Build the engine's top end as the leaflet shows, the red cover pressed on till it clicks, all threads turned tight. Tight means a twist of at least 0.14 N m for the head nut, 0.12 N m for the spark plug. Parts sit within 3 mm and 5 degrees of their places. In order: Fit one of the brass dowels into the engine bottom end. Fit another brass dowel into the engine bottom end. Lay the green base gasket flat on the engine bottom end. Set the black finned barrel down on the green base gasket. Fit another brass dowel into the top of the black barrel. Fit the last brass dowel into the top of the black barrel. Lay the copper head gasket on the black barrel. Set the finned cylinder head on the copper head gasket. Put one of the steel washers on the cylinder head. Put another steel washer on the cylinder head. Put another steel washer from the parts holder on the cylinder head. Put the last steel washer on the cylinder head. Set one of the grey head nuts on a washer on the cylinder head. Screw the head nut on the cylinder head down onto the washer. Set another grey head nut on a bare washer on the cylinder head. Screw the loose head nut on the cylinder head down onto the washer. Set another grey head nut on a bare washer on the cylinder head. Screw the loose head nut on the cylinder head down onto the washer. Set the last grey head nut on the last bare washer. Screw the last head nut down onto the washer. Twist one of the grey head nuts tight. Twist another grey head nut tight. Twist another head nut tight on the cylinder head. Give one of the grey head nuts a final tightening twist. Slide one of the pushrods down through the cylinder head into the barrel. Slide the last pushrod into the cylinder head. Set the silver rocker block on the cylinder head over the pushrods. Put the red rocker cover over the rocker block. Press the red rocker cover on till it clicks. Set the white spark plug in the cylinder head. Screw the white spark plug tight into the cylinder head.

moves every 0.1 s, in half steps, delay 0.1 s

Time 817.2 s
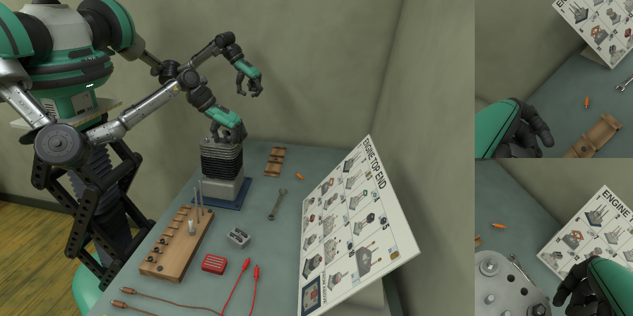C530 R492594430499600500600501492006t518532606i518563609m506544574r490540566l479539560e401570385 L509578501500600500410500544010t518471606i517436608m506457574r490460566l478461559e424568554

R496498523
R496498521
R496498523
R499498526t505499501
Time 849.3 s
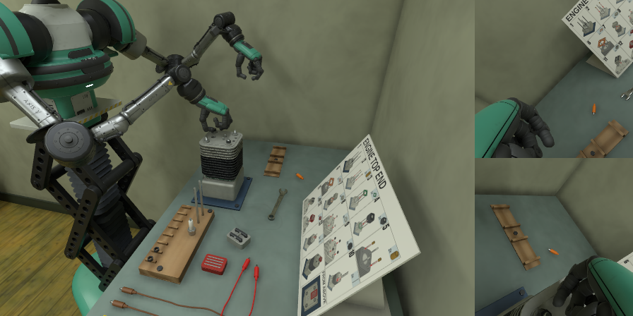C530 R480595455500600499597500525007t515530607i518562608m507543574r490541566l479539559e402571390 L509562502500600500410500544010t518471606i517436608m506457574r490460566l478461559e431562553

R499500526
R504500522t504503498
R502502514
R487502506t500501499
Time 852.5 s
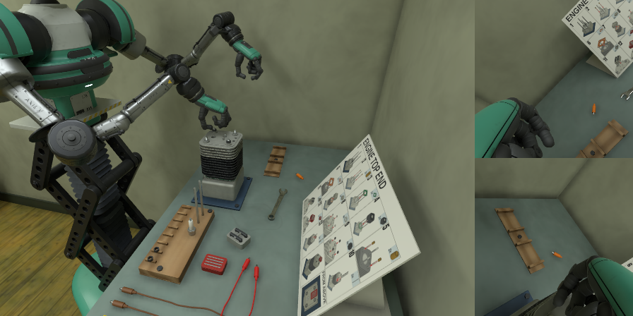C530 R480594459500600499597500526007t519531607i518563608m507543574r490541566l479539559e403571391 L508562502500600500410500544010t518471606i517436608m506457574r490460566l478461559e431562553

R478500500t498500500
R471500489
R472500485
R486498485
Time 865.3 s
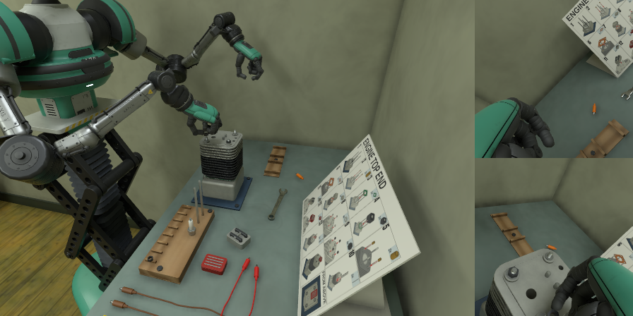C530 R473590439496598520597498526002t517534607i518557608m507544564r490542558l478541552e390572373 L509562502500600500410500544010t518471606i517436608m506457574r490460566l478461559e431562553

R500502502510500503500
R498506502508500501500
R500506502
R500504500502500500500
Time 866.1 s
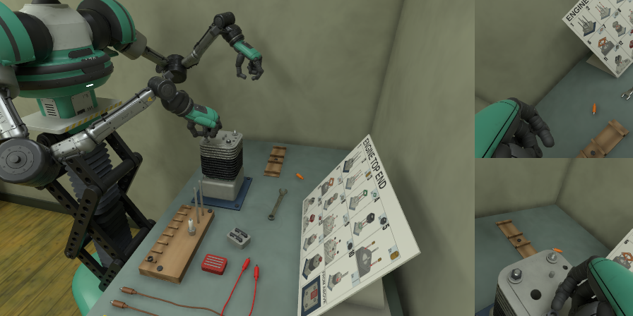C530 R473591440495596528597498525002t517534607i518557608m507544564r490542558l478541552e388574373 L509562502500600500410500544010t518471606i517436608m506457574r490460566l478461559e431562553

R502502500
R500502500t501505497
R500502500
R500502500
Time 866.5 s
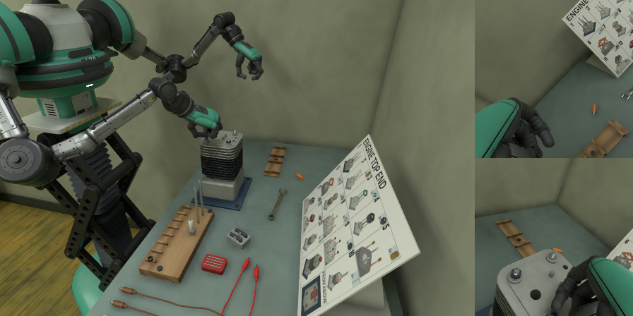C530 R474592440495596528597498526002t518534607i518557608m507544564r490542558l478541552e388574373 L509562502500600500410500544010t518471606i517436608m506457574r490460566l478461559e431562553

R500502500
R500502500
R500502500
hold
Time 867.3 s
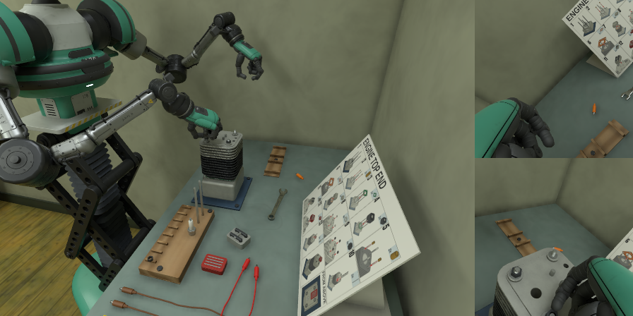C530 R474593440495596528597498525002t518534606i518557608m507544564r490542558l478541552e387574373 L509562502500600500410500544010t518471606i517436608m506457574r490460566l478461559e431562553

R500502502477500496500t500501500i500499500
R500502502471500495500t500499500i500501500
R500504500471502495500t500498500i500502500
R498506500473502495500t500497500i500503500
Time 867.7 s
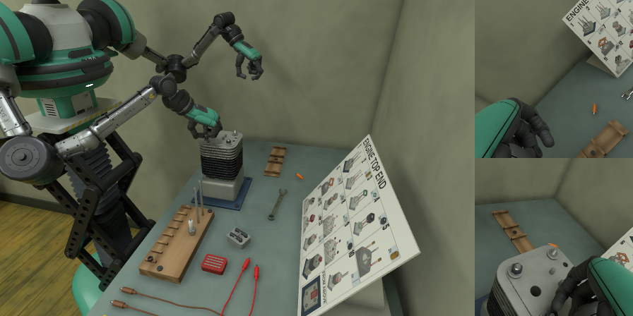C530 R474593440497599516597499526002t518533607i518557608m507544564r490542558l478541552e390573374 L509562502500600500410500544010t518471606i517436608m506457574r490460566l478461559e431562553

R498506502475500495500t500496500i500503500
R497502508483500496500t500498500
R496500515t500501500i500503500m500499504r500500502l500499502
R494500519498500500500i499502500m500500506l501498503
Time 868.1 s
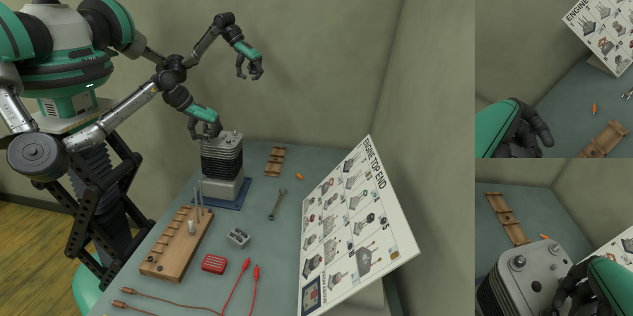C530 R474594439500600499597500525008t518530606i518561608m507544564r490542558l478541552e393572376 L509562502500600500410500544010t518471606i517436608m506457574r490460566l478461559e431562553

R492500517m500500506r500499506l501499505
R486500504m500500506
R481498490r500499505l500500503
R488498485t499500500r500499503
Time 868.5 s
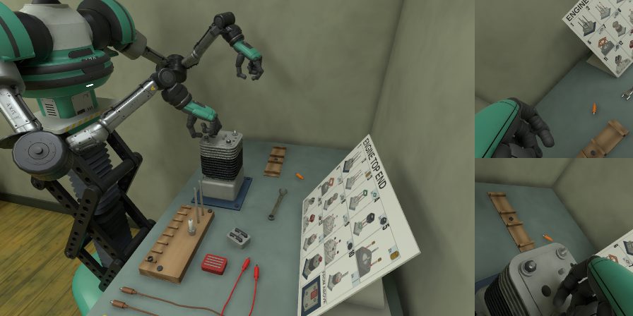C530 R471594442500600498597500525007t518531606i518563608m507544572r490541563l479540557e393572376 L509562502500600500410500544010t518471606i517436608m506457574r490460566l478461559e431562553

R501500488r500500502l500500502
R509500487r500500501
R510500483i500499499l500500501
R508500479
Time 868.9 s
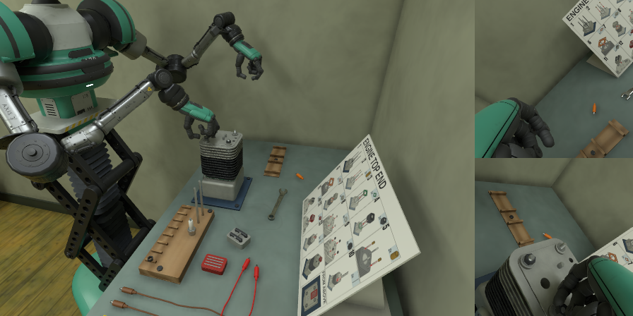C530 R471594440500600499597500526007t517531606i518563608m507543574r490540566l479539559e392572375 L509562503500600500410500544010t518471606i517436608m506457574r490460566l478461559e431562553

R502500478
R498498480i500497499
R496498484
R507500491
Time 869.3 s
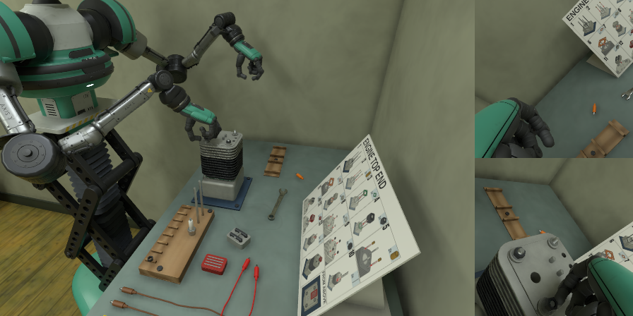C530 R472594436500600498597500525007t517531606i517565608m507544574r490540566l478539559e391572373 L509563502500600500410500544010t518471606i517436608m506457574r490460566l478461559e431562553

R522500498i500497499
R529498507i500499500
R526500513i500501500
R511500513
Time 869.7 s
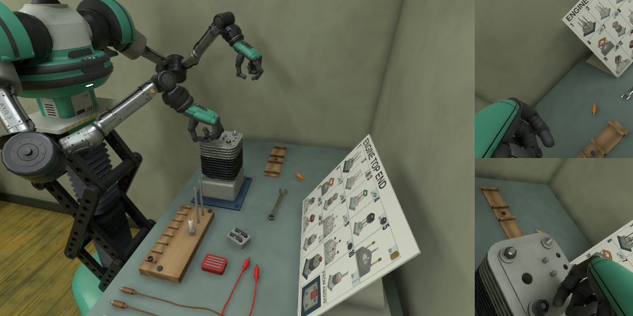C530 R475594436500600498597500525006t517531606i518561607m507544574r490540566l478539559e393571374 L509562502500600500410500544010t518471606i517436608m506457574r490460566l478461559e431562553

R497500510
R489498513t501500500
R490500517t502500500
R492500523
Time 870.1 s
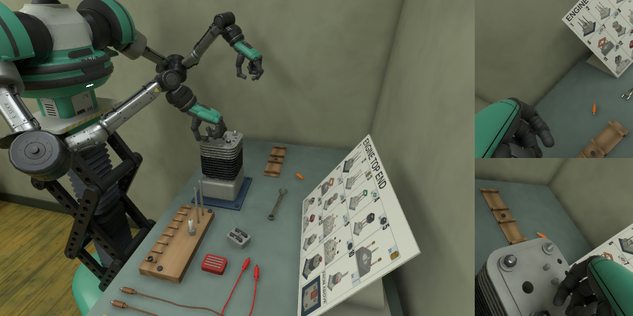C530 R476594437500600498597500525006t515531606i518563608m507544574r490540566l478539559e394571376 L509562502500600500410500544010t518471606i517436608m506457574r490460566l478461559e431562553

R495500525t505500499
R501498524t505501499
R506500521t505502498
R497500512t502503498
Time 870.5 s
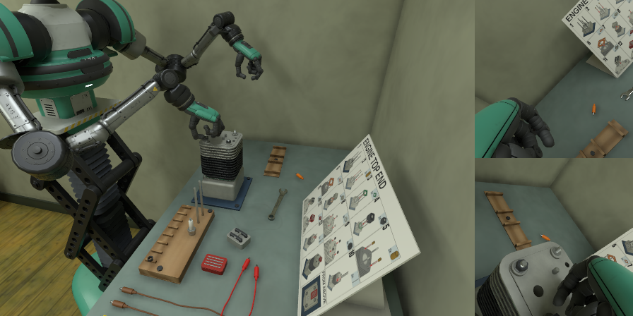C530 R475594441500600499597500525008t518530607i518563608m507544574r490540566l478539559e395572378 L508562502500600500410500544010t518471606i517436608m506457574r490460566l478461559e431562553

R480500500t500502499
R471500489t498500500
R472498485
R486500485
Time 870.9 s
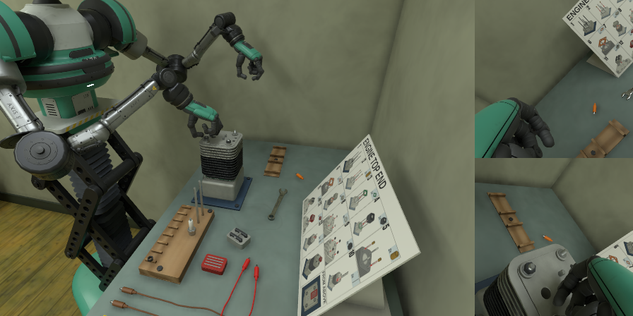C530 R472594442500600498597500525006t519532606i518563608m507544574r490540566l478539559e394572377 L509563502500600500410500544010t518471606i517436608m506457574r490460566l478461559e431562553

R501500490
R509500487
R510500481
R507500475i499499501
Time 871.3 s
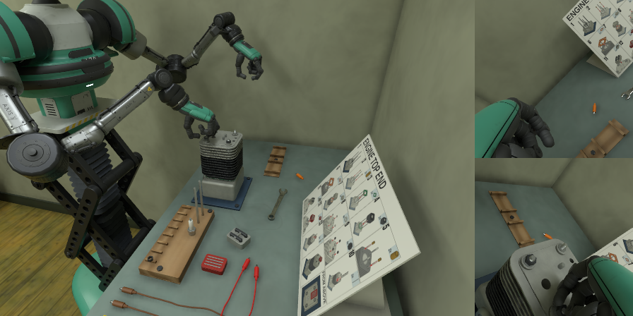C530 R471594441500600499597500526007t518531606i518563607m507544574r490540566l478539559e392572376 L509562503500600500410500544010t518471606i517436608m506457574r490460566l478461559e431562553

R505500471
R498500478
R496500486i500496499
R509500493i500496498
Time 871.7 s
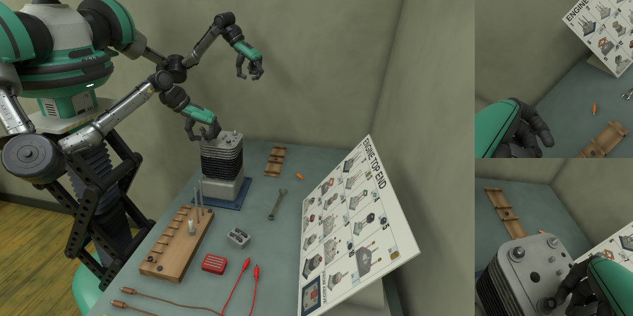C530 R472594436500600498597500525008t518531606i517564609m507544574r490540566l478539559e391572374 L509562502500600500410500544010t518471606i517436608m506457574r490460566l478461559e431562553

R522498498
R518498500i500500499
R508500499i500501500
hold
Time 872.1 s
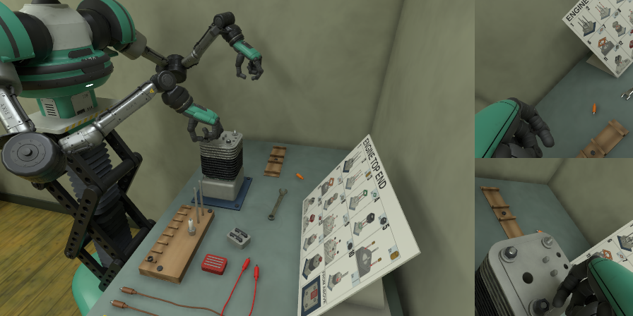C530 R474594435500600498597500525006t518531606i518561607m507544574r490540566l478539559e392571374 L509562502500600500410500544010t518471606i517436608m506457574r490460566l478461559e431562553

hold
hold
hold
R511500509
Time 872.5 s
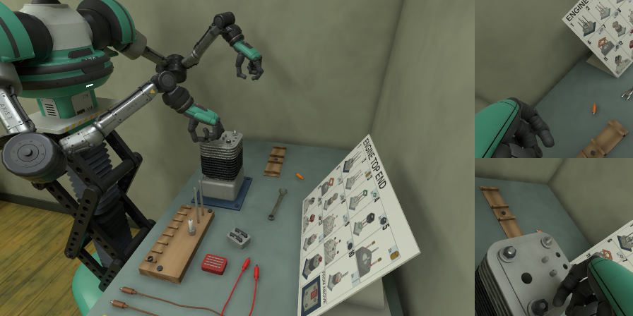C530 R474594435500600499597500525006t518531606i518562607m507544574r490540566l478539559e392571374 L509562502500600500410500544010t518471606i517436608m506457574r490460566l478461559e431562553

R518500514
R511498513
R497498510
R491498513t500501500e502498500
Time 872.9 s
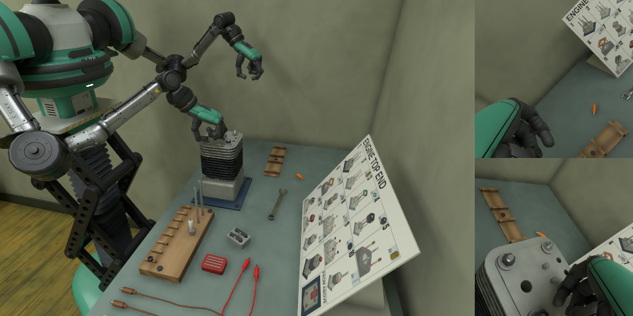C530 R477594437500600498597500525007t517531606i518562608m507544574r490540566l478539559e394571376 L509562502500600500410500544010t518471606i517436608m506457574r490460566l478461559e431562553

R490498519
R492498523t502501500
R497500525
R503500524t505502499
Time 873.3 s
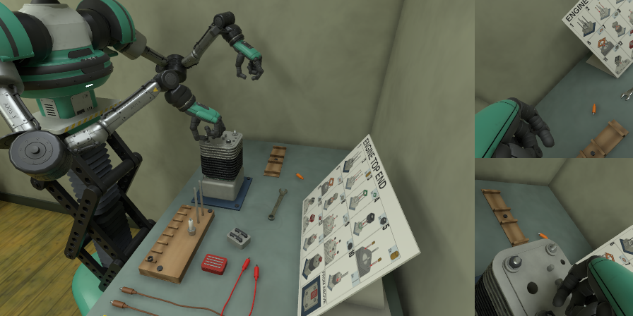C530 R475594439500600499597500525008t514530608i518562608m507544574r490540566l478539559e395571377 L509562502500600500410500544010t518471606i517436608m506457574r490460566l478461559e431562553

R506500521
R495500513t502503498
R480500500
R471500489t499500499
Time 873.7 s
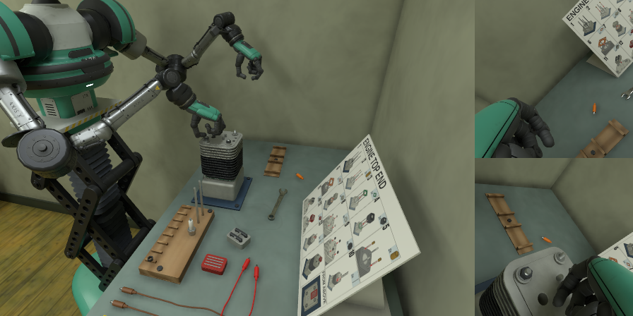C530 R475594443500600498597500525006t519532606i518562608m507544574r490540566l478539559e396571378 L509563503500600500410500544010t518471606i517436608m506457574r490460566l478461559e431562553

R472498485t499499500
R486498485
R501500490t499500500
R511500487
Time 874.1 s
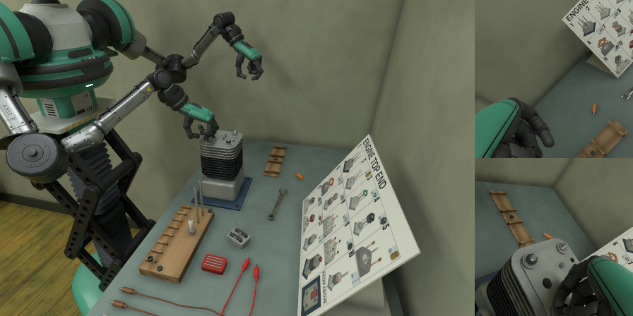C530 R470594441500600499597500525006t518531606i518563608m507544574r490540566l478539559e392572376 L509562502500600500410500544010t518471606i517436608m506457574r490460566l478461559e431562553

R510500483t499500500
R509500475i499501501
R507500469i499502501
R504500465
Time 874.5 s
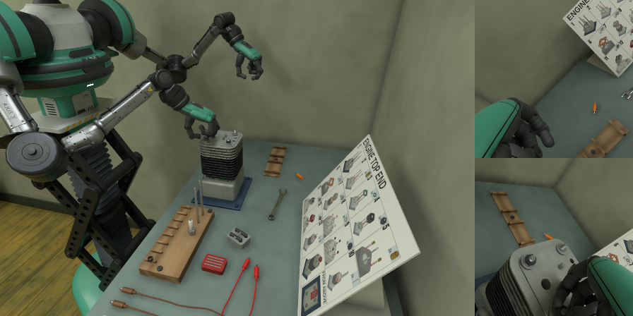C530 R471594441500600499596500526006t518532606i519562607m507544574r490540566l478539559e392572375 L509563503500600500410500544010t518471606i517436608m506457574r490460566l478461559e431562553

R504502465
R508500483i500497499
R520498496i500497499
R527498511
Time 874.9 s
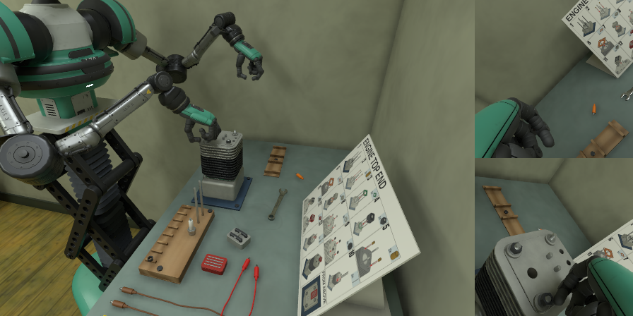C530 R472595435500600499597500525007t517531606i518564608m507544574r490540566l478539559e391571373 L509562501500600500410500544010t518471606i517436608m506457574r490460566l478461559e431562553

R526500517
R514500515
R499500508
R489500511t502501500
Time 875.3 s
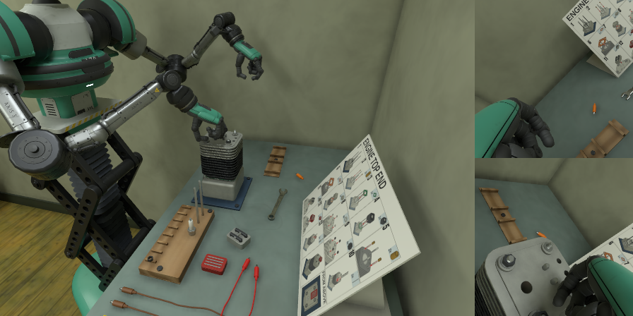C530 R477594437500600498597500525007t516530606i518562608m507544574r490540566l478539559e395571376 L509562503500600500410500544010t518471606i517436608m506457574r490460566l478461559e431562553

R488500517
R491500525t503501501
R495500529t505501501
R499502528t507501501
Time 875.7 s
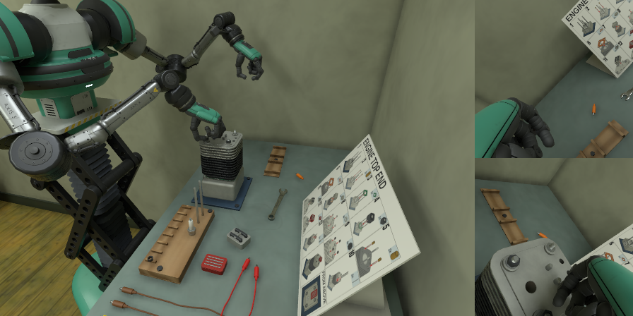C530 R475594438500600498597500525007t512531606i518562608m507544574r490540566l478539559e394571376 L509562502500600500410500544010t518471606i517436608m506457574r490460566l478461559e431562553

R503502526t509502499
R496502517t505504498
R482500504
R471500489t498500500
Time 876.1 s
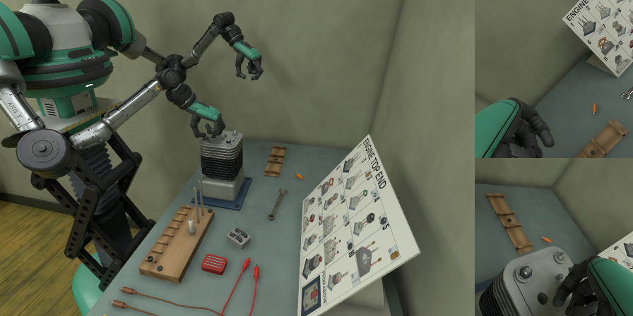C530 R475594443500600498597500525006t520531607i518562608m507544574r490540566l478539559e396572379 L509562503500600500410500544010t518471606i517436608m506457574r490460566l478461559e431562553

R472498483t497499500
R484500486t497499500
R501500490
R509500487
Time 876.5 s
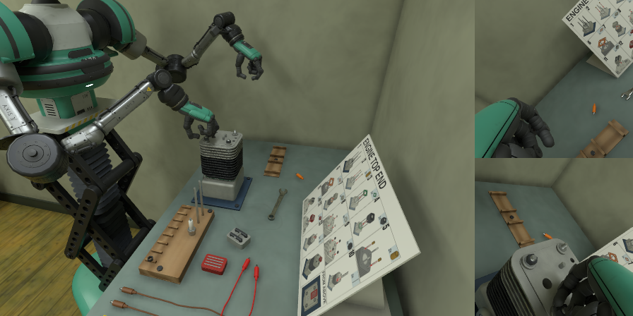C530 R470594441501600499597500525007t518532607i518564608m507544574r490540566l478539559e392573376 L509562502500600500410500544010t518471606i517436608m506457574r490460566l478461559e431562553

R510500481
R507500475
R505500469
R499502474
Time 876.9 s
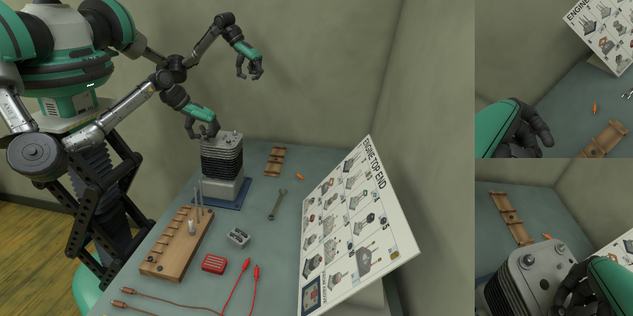C530 R472594440500600498597500526007t518531606i517565609m507544574r490540566l478539559e392572375 L509563503500600500410500544010t518471606i517436608m506457574r490460566l478461559e431562553

R498500484
R507498493i501496498
R520498498
R518500500i500499500
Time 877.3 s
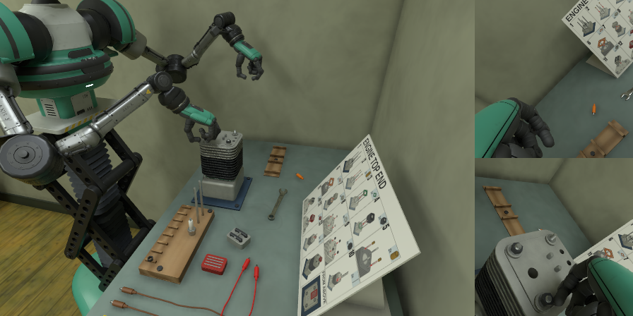C530 R472594435500600499597500525006t518531606i518562608m507544574r490540566l478539559e391572373 L509562502500600500410500544010t518471606i517436608m506457574r490460566l478461559e431562553

Ri500501501
hold
hold
hold
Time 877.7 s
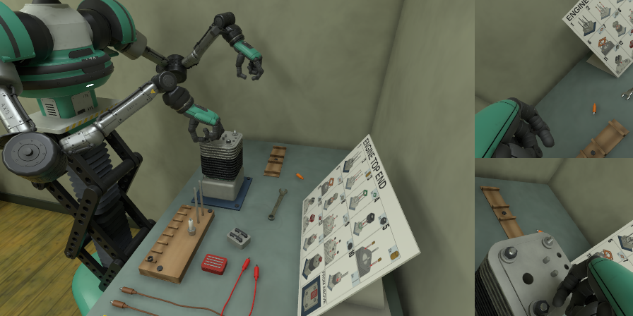C530 R475595435500600498597500525006t518532606i518562608m507544574r490540566l478539559e392571374 L509562502500600500410500544010t518471606i517436608m506457574r490460566l478461559e431562553

hold
R511500507
R519500512
R511498513
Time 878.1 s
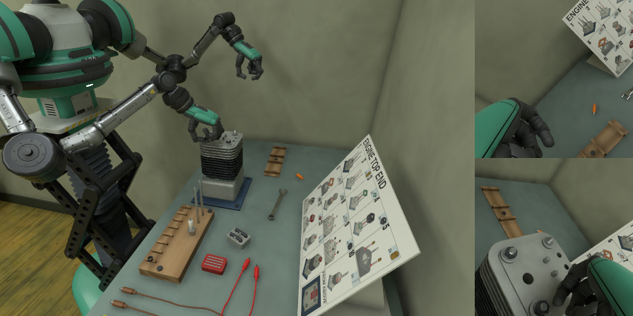C530 R475595436500600499597500525006t518531606i518562608m507544574r490540566l478539559e393571374 L509562502500600500410500544010t518471606i517436608m506457574r490460566l478461559e431562553

R499498510
R492498515
R490500519
R491500525
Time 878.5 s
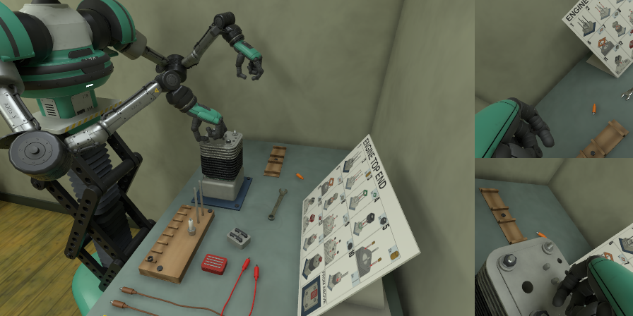C530 R476594437500600498597500525006t515532606i518562608m507544574r490540566l478539559e394571376 L509562502500600500410500544010t518471606i517436608m506457574r490460566l478461559e431562553

R493500527t505499500
R497500530t508499500
R499502530t510500500
R491502527t512502499e504500504
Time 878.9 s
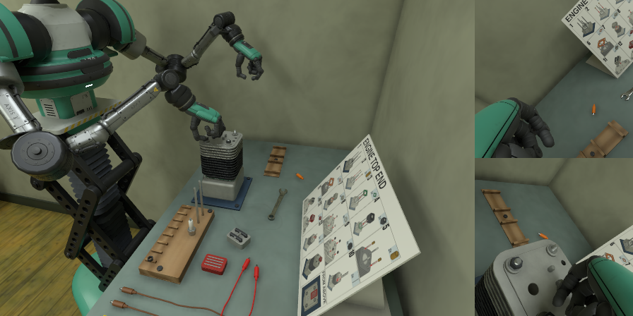C530 R475594439500600498597500525008t511530607i518562608m507544574r490540566l478539559e395572377 L509562501500600501410500544010t518471606i517436608m506457574r490460566l478461559e431562553

R483502510t506503498
R475500493t500501499
R474500483t496500500
R486498481
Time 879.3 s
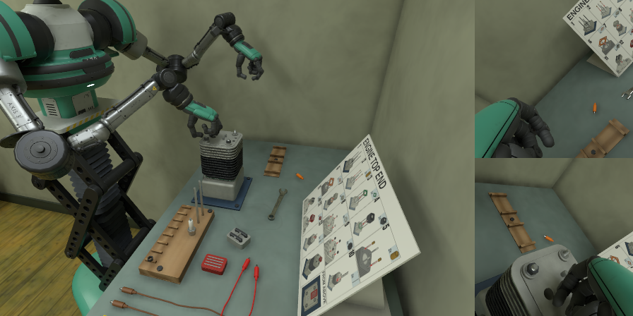C530 R472595443500600498597500525006t522531606i518562608m507544574r490540566l478539559e394572377 L509563503500600500410500544010t518471606i517436608m506457574r490460566l478461559e431562553

R501500488t497500500
R509500489
R510500483
R508500477i499500500
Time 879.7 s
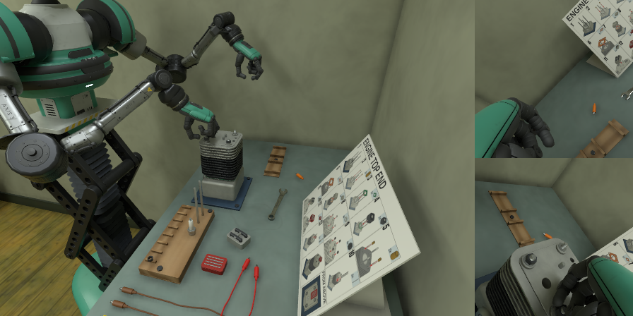C530 R471595441500600499597500526006t518531606i518563608m507544574r490540566l478539559e393572375 L509562503500600500410500544010t518471606i517436608m506457574r490460566l478461559e431562553

R505500471
R499500474i499498499
R496500482i500497498
R507500491
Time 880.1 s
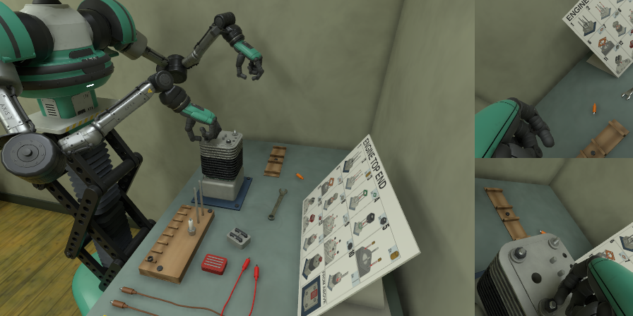C530 R472595436500600498597500525007t518531606i517565609m507544574r490540566l478539559e392571373 L509562502500600500410500544010t518471606i517436608m506457574r490460566l478461559e431562553

R522500500
R531498509i500500501
R528500513i500500501
R511500513
